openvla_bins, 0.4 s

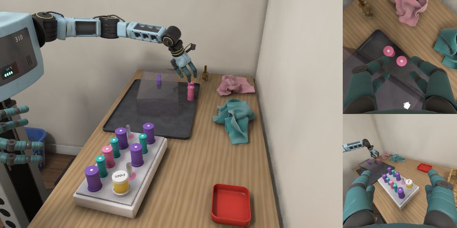R -314 43 612, 78 -9 61, 54 57 -61, 112, tips 19 -66 131, 19 66 131, -19 66 131, -19 -66 131. L 79 -183 1316, 36 65 67, 54 44 -71, 44, tips 19 30 131, 19 -30 131, -19 -30 131, -19 30 131. Base. Camera 682, -1 -85 -53

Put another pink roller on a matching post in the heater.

128 128 128 128 128 128 255 128 128 128 128 128 128 128 128 128 128 128 128 145 121 166 128 115 121 100 128 128 128 128 128 128 128 128 128 128 128 128 128 128 128
